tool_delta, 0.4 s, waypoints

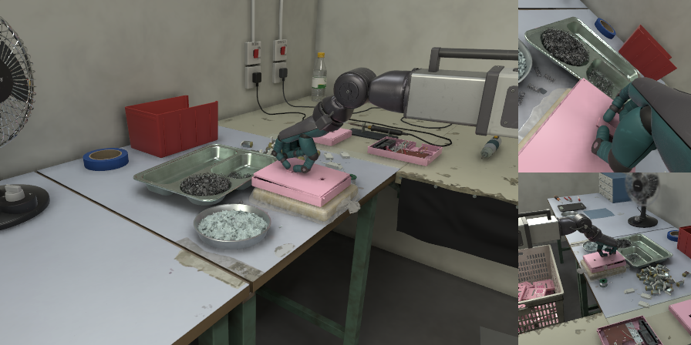R 74 321 804, -5 100 3, -80 -6 60, 0, tips 18 36 104, 19 58 104, 7 33 70, -7 29 64, -17 30 58. Camera 1097, 0 37 93, 100 -1 0

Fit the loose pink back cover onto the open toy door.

R502498505504504500500t500506495i501494497m500500500r500500498l501500501
